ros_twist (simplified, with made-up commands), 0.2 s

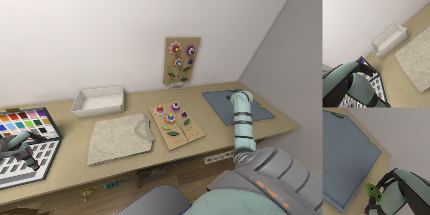R 240 -715 95, 0 0 -100, -39 -92 0, 11, tips 14 22 91, 14 55 92, 6 38 53. L 420 206 253, 0 0 -100, -100 0 0, 81, tips 13 10 103, 18 -89 104, 3 -90 105. Base. Head -30 40. Camera 114 -43 606, 60 -38 -70, -50 -87 5

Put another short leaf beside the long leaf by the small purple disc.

right_twist: {linear: {x: 0.040, y: 0.094, z: -0.001}, angular: {x: 0.02, y: -0.02, z: 0.71}}
right_gripper: {position: 0.000}
right_thumb: {thumb_x: 0.000, thumb_y: 0.000, thumb_z: 0.000}
right_index: {index_x: 0.000, index_y: 0.000, index_z: 0.000}
right_middle: {middle_x: 0.000, middle_y: 0.000, middle_z: 0.000}
left_twist: {linear: {x: 0.000, y: 0.000, z: 0.000}, angular: {x: 0.00, y: 0.00, z: 0.00}}
left_gripper: {position: 0.081}
left_thumb: {thumb_x: 0.000, thumb_y: 0.000, thumb_z: 0.000}
left_index: {index_x: 0.000, index_y: 0.000, index_z: 0.000}
left_middle: {middle_x: 0.000, middle_y: 0.000, middle_z: 0.000}
cmd_vel: {linear: {x: 0.000, y: 0.000}, angular: {z: 0.00}}
head: {pan: 0.00, tilt: 0.00}
